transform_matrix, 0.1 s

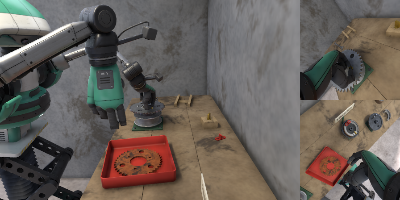R 449 -311 1059, 0 65 -76, -1 -76 -65, 39, tips 16 19 124, 24 74 125, 6 73 125, -10 40 66, -22 39 60. L 554 72 911, 1 0 -100, -47 -88 0, 2, tips 18 -33 106, 18 -58 108, 7 -43 72, -10 -40 63, -21 -39 57. Base. Camera 496 -802 1249, 6 95 -32, 99 -9 -7
right matrix: 1.000 -0.010 0.001 0.449 -0.008 -0.762 0.647 -0.311 -0.006 -0.647 -0.762 1.059; gripper: 0.039; thumb: 0.016 0.019 0.124; index: 0.024 0.074 0.125; middle: 0.006 0.073 0.125; ring: -0.010 0.040 0.066; little: -0.022 0.039 0.060
left matrix: 0.882 -0.471 0.009 0.554 -0.471 -0.882 -0.001 0.072 0.008 -0.003 -1.000 0.911; gripper: 0.002; thumb: 0.018 -0.033 0.106; index: 0.018 -0.058 0.108; middle: 0.007 -0.043 0.072; ring: -0.010 -0.040 0.063; little: -0.021 -0.039 0.057
base: 0.000 0.000 0.000

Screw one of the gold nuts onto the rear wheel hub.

right matrix: 1.000 -0.010 0.001 0.449 -0.009 -0.763 0.646 -0.311 -0.006 -0.646 -0.763 1.059; thumb: 0.015 0.019 0.124; index: 0.024 0.073 0.125; ring: -0.010 0.040 0.065; little: -0.021 0.039 0.059
left matrix: 0.542 -0.840 0.002 0.554 -0.840 -0.542 -0.002 0.073 0.003 -0.001 -1.000 0.910; gripper: 0.000; thumb: 0.018 -0.039 0.104; index: 0.019 -0.050 0.104; middle: 0.007 -0.043 0.069; ring: -0.010 -0.040 0.061; little: -0.020 -0.039 0.055
